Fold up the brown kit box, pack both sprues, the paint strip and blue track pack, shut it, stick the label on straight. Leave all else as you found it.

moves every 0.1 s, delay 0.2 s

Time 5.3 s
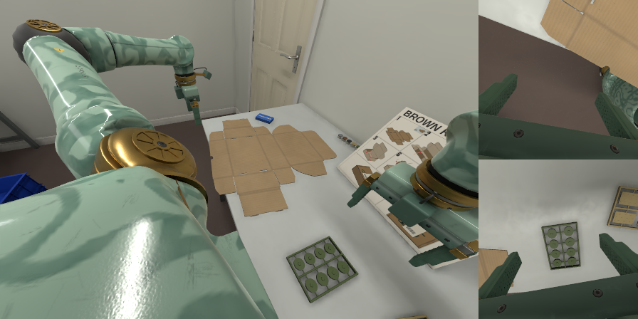C545 R568581281500600500545500411110e588519212 L454585394499600500544500410110e416519333 E564545

hold
E491501
E469502
E437504
E404506
E377508
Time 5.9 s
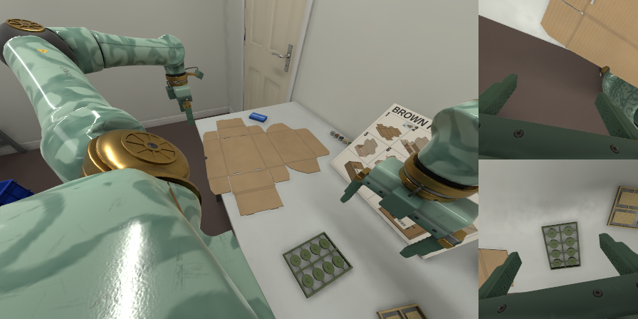C546 R564580286500600500551500414110e589519218 L442585390499600500551500414110e409518327 E560545

E362509
E358509
E367509
E388507
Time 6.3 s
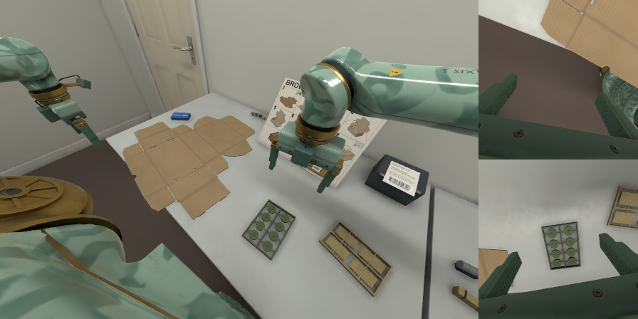C548 R526580311500600500587500451110e582518265 L369584340499600500587500451110e371518268 E529547

E419505
hold
hold
hold
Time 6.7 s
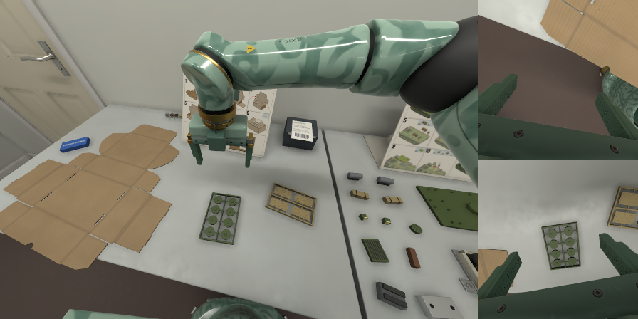C549 R486579314500600500600500496110e557518298 L333584269500600499600500496110e368517206 E503549

hold
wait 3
R500498499 L500499499
R500494499e499492497 L500494499e501488501
R500487499e499482494 L500487499e502476502
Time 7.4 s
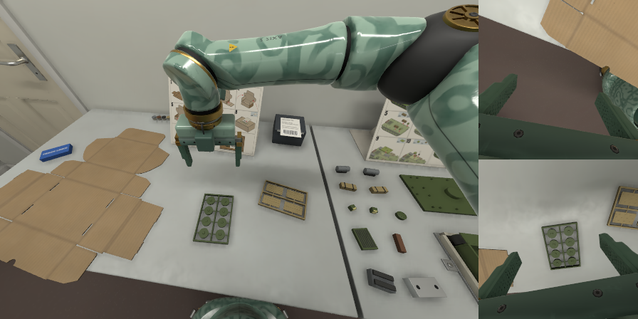C549 R483579314500600500600500500110e554518301 L331583261500600499600500500110e369517200 E500549

R501480498501500500500e498475491 L500480499501500500500e501471501
R501476499e498472490 L500476499e501470500
R500472499e498470489 L500471499e501469500
R500475499e498474491 L501475500e500473500
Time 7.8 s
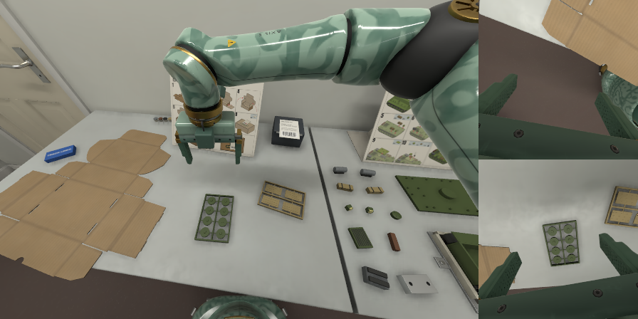C549 R483578315500600501600500500110e553516300 L331583263500600500600500500110e369514203 E500549

R500477500e498476491 L500477500e499475499
R500478500e498477492 L500478500e499477499
R500478500e498476492 L500478500e499477499
R501480499e498478493 L501479500e499478499
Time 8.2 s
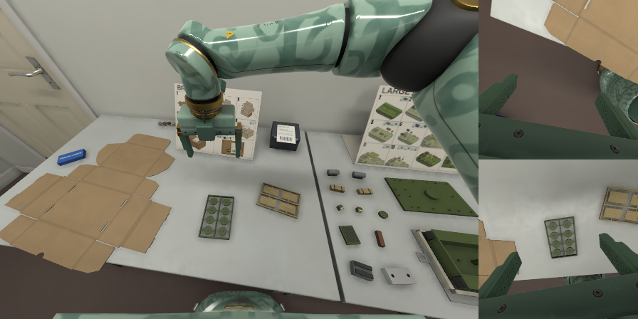C549 R483577320500600501600500500110e552514301 L331582268500600500600500500110e369511208 E500549

R501479500e498478493 L500479500e499478499
R500479500e498478493 L500479500e499478499
R500480500e497479494 L500478500e499478500
R500482501e497480494 L500481500e499479500
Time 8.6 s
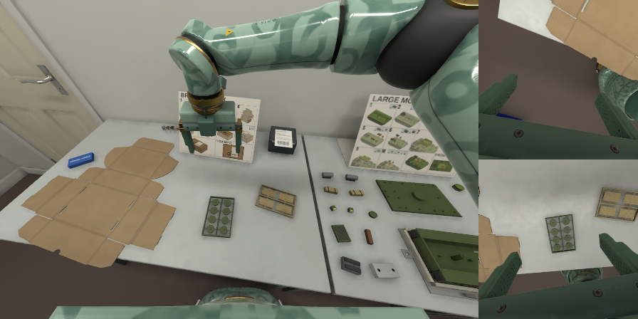C549 R483577324500600501600500500110e551513301 L331582272500600500600500500110e368511212 E500549

R501488500e498484496 L501487500e498482501
R500494500499500500500e499492498 Le499489502
R500499500e500498499 L500499500499500501500
hold
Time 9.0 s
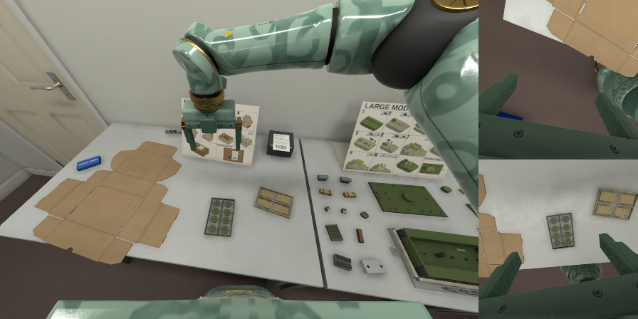C549 R483579328500600501600500500110e550514302 L331584276500600500600500500110e368511215 E500549

L500498500
hold
hold
B500501500
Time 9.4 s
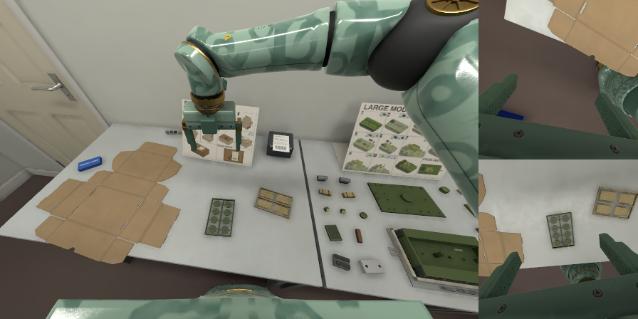C549 R483580328500600500600500500110e550514302 L331584276499600499600501500110e368511216 E500549

B499503499
B499506499
B498509498
B497511497
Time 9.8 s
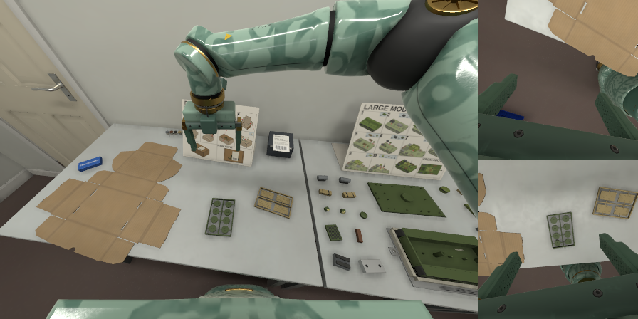C549 R483580328500600500600500500110e549514302 L331584276499600499600501500110e368511216 E500549

B497514497
B497516496
B496519495
R500500500 B496521495
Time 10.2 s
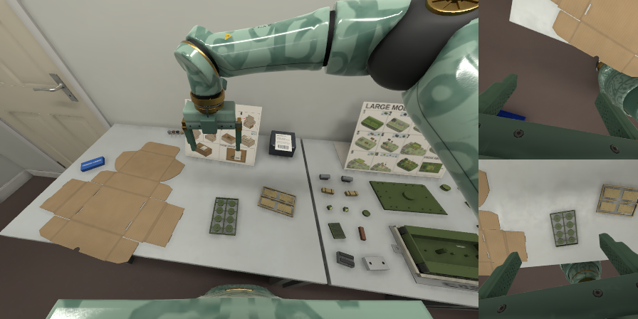C549 R483580328500600500600500500110e549514302 L331584276499600499600501500110e368511216 E500549

B495523495
B494526494
B494529493
B494530493
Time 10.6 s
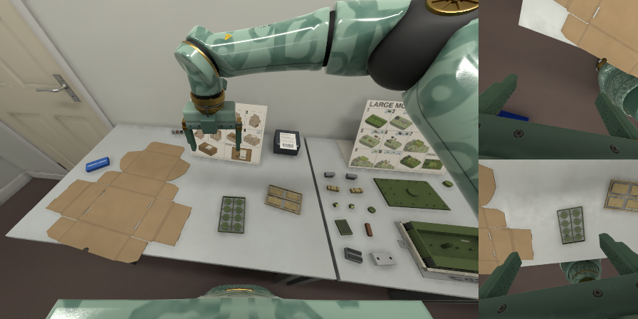C549 R483580328500600500600500500110e550514302 L331584276499600499600501500110e368511216 E500549

B494532493
B494533492
B493536491
B492537492
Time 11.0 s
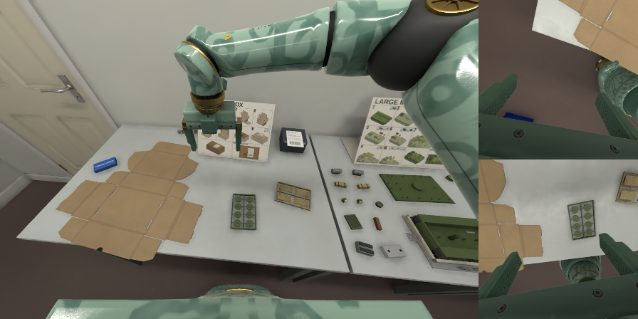C549 R483580328500600500600500500110e550514302 L331584276499600499600501500110e368511216 E500549

B492538492
B492539491
B492541490
B492542490
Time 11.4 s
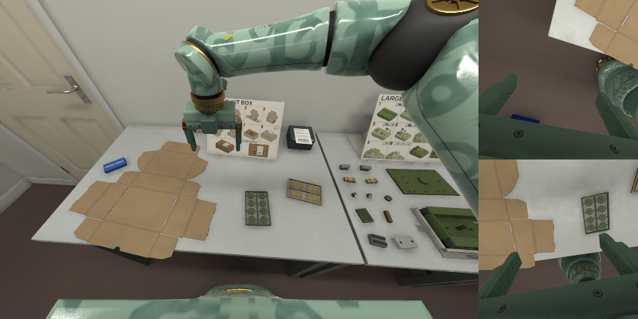C549 R483580328500600500600500500110e550514302 L331584276499600499600501500110e368511216 E500549

B491543490
B491543490
B491543490
B491543490
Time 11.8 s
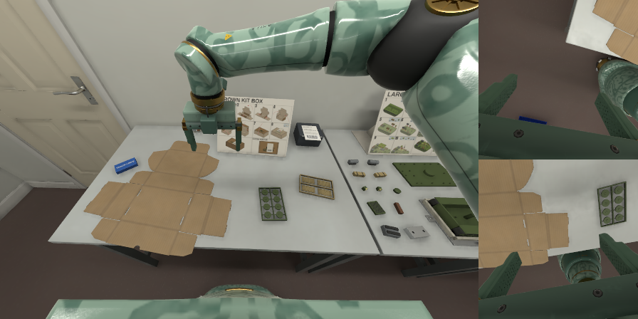C549 R483580328500600500600500500110e550514302 L331584276499600499600501500110e368511216 E500549

B491544489
B492544490
B491544490
B491543490
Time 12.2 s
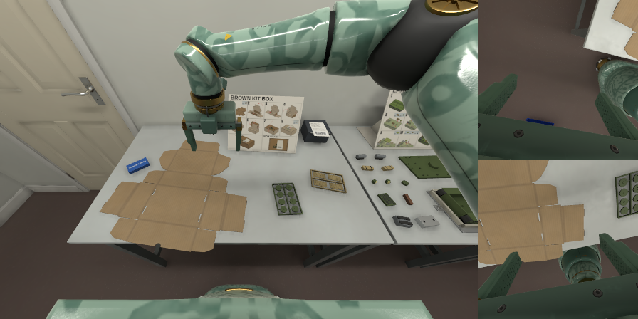C549 R483580328500600500600500500110e550514302 L331584276499600499600501500110e368511216 E500549

B491543490
B492542490
B492542490
B492541491
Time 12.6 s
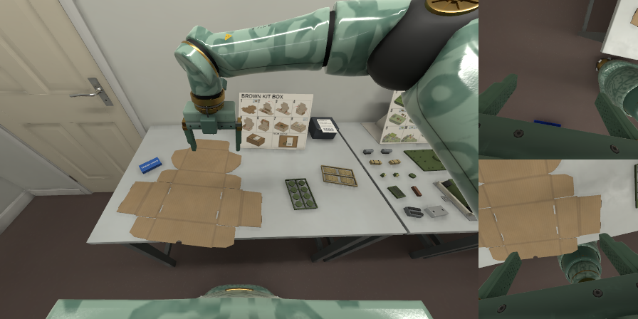C549 R483580328500600500600500500110e550514302 L331584276499600499600501500110e368511216 E500549

B492539491
B492537491
B492536491
B493536492
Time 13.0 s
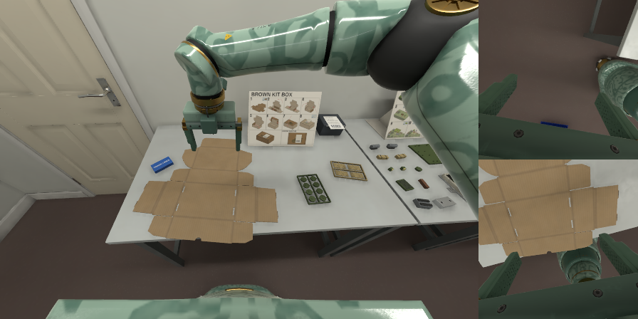C549 R483580328500600500600500500110e550514302 L331584276500600499600500500110e368511216 E500549

B493533493
B493532493
B494530493
B495527493
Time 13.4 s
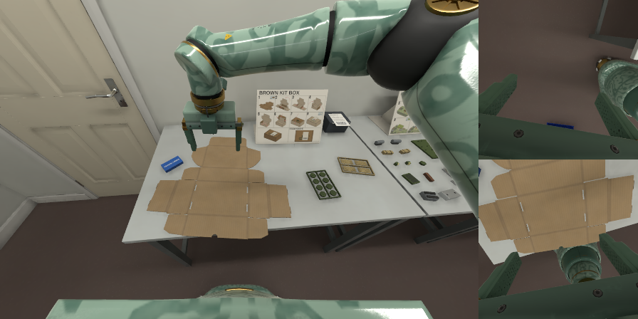C549 R483580328500600500600500500110e550514302 L331584276499600499600501500110e368511216 E500549

B495525494
B495523495
B496521495
B496518496
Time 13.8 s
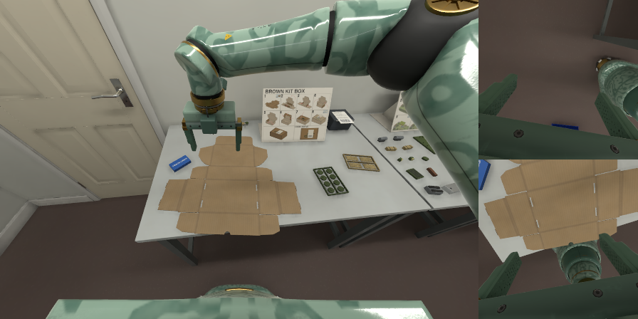C549 R483580328500600500600500500110e549514302 L331584276499600499600501500110e367511216 E500549

B497515496
B498513497
B498511498
B498508498
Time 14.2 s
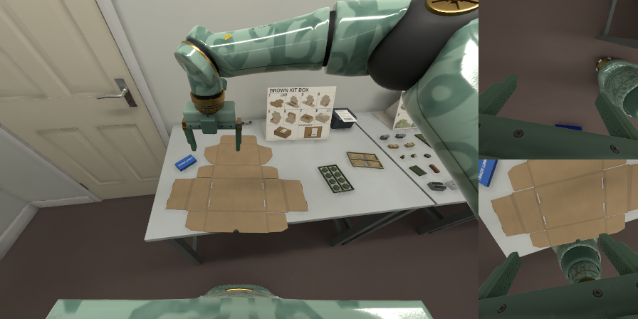C549 R483580328500600500600500500110e550514302 L331584276500600499600500500110e368511216 E500549

B499505499
hold
hold
hold
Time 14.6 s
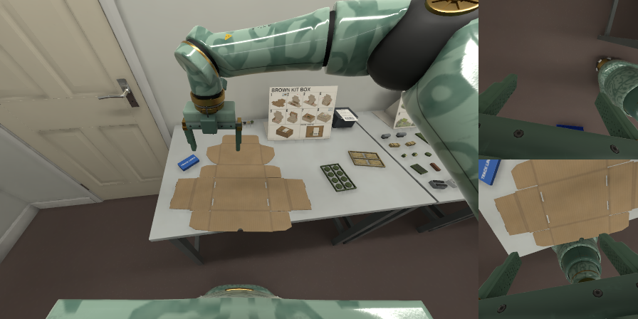C549 R483580328500600500600500500110e550514302 L331584276500600499600500500110e368511216 E500549

hold
hold
R500500499
R498501498499501502500
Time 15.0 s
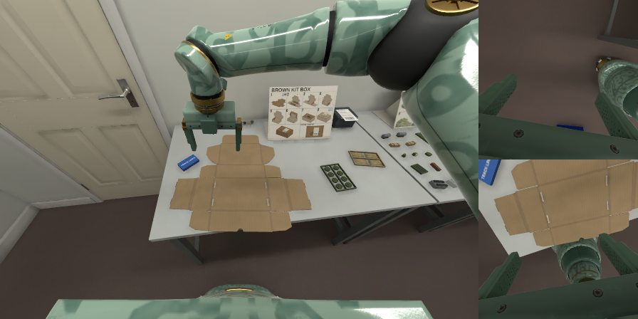C549 R483580328500600500600500500110e550514302 L331584276499600499600501500110e368511216 E500549

R494502494497502505500
R490504491495503507500e504505502
R487505488494505509500e504504502
R483504485492507512500e508507503
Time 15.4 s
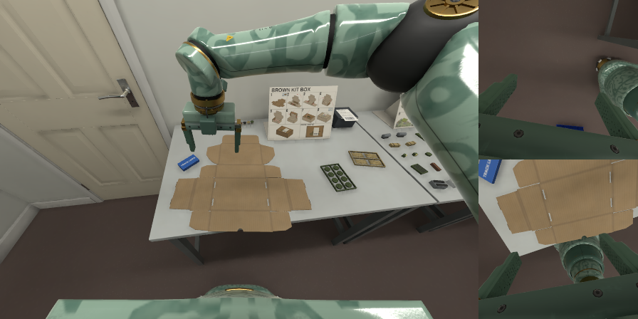C549 R481580327496600498600504499110e551515303 L331584276499600499600501500110e368511216 E500549

R479503481489510515500e509509504
R476501479486512517500e512512504
R472497478483515519500e513513505
R470492478480518521500e516514504
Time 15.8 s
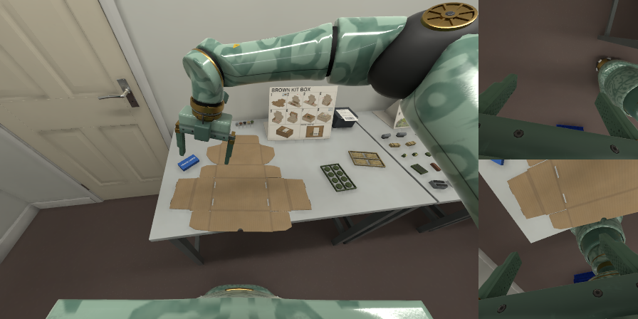C549 R474583320479597487597520487110e553518304 L331584276499600499600501500110e368511216 E500549

R470486479477521521500e518517504
R470479482474524522500e518519504
R472474488470527522500e520521503
R475471497465530521500e519525503
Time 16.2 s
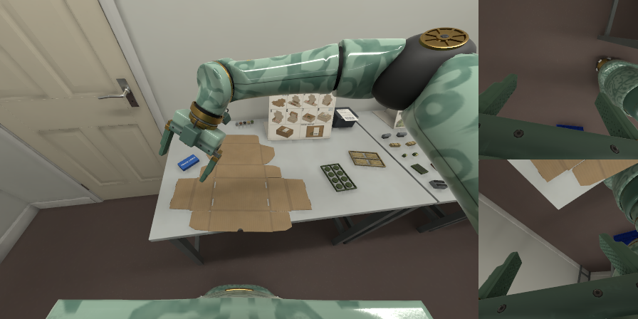C549 R461579311446579471580537454110e559524306 L331584276499600499600501500110e368511216 E500549

R480469507462532519500e521524501
R488470517459534518500e521525500
R496474526455536517500e524526498
R505482535452537515500
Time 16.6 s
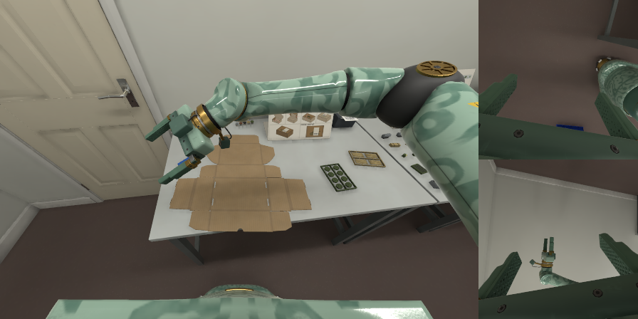C549 R451569308417547470546526415110e567533307 L331584276499600499600501500110e368511216 E500549

R514494541451536512500
R523508544449538511500
R532522542449537509500
R540536537449537506500e523528490
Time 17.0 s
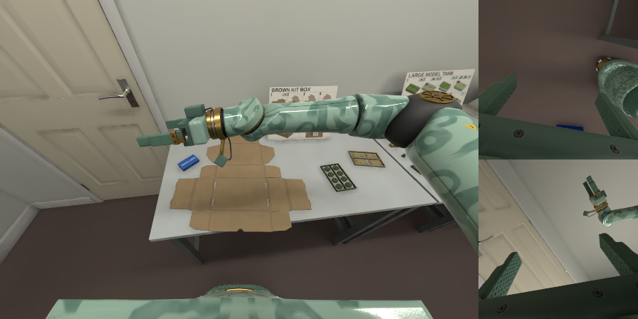C549 R451560324401513505489455411110e576543306 L331584276499600499600501500110e368511216 E500549

R545548526450536503500e521526489
R549557514452535501500
R553562502454535498500
R555562489456533495500e518518487
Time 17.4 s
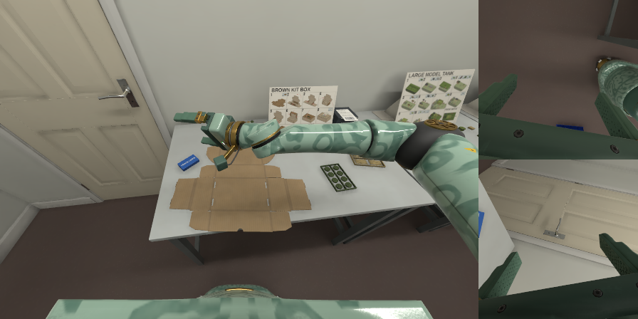C549 R467574339414525545464409481110e586554302 L331584276499600499600501500110e368511216 E500549

R555560477460530493500e517518486
R554555468464527491500e517516486
R552550461466524488500e515513487
R549541457470521487500e513511488
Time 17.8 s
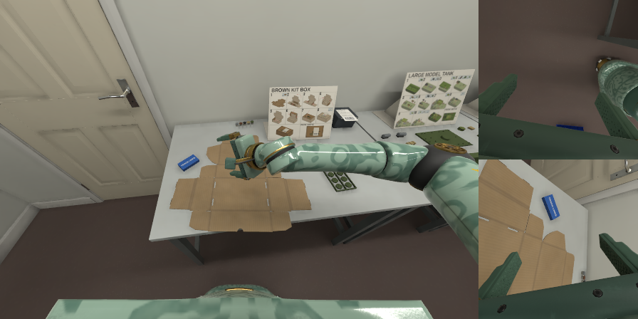C549 R488598337438558553468420550110e594563296 L331584276499600499600501500110e368511216 E500549

R547533454473518487500e512510488
R544526455477515486500e511509488
R539519459481513487500e509507490
R535514462483510488500e508506491
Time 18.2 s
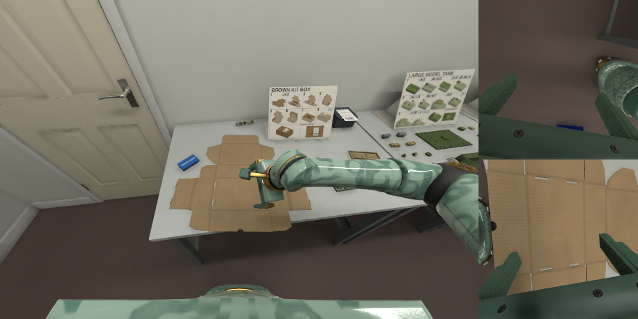C549 R513619318469590531484463592110e601568290 L331584276500600499600500500110e368511216 E500549

R530510467486508489500e506506492
R525506472488506490500e505504493
R520504477491504492500e504503494
R515502482493503494500e503502496
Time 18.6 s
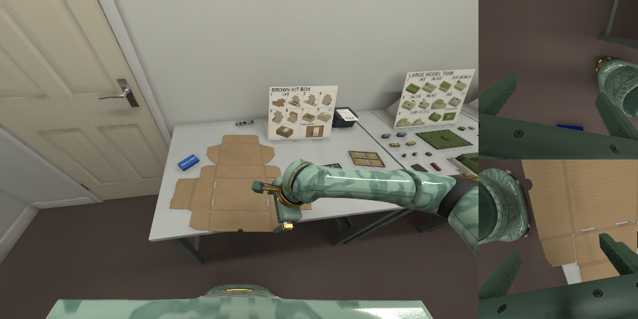C549 R528626302489599511496488599110e606571285 L331584276499600499600501500110e368511216 E500549

R511501488495502495500e502502498
R507501494
hold
hold
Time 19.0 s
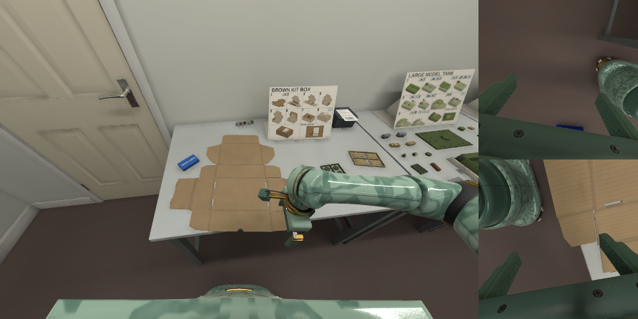C549 R535627294499600501500499600110e607573283 L331584276499600499600501500110e368511216 E500549

hold
L519505510500506500500
L538511520500512500500
L547514525500515500500
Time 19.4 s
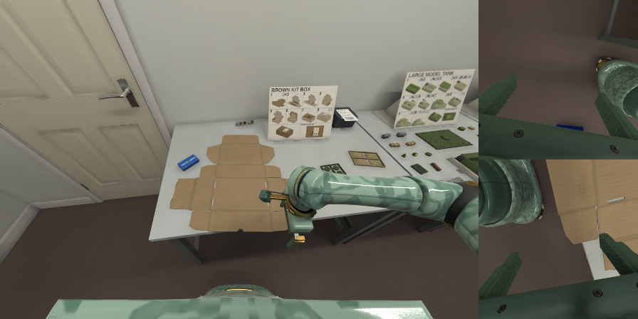C549 R536627293500600500500500600110e608573282 L332584276499600499600501499110e368511216 E500549

L549515527500516500497
L551515527500516500500
L551515527500516499500
L551515526500516499500
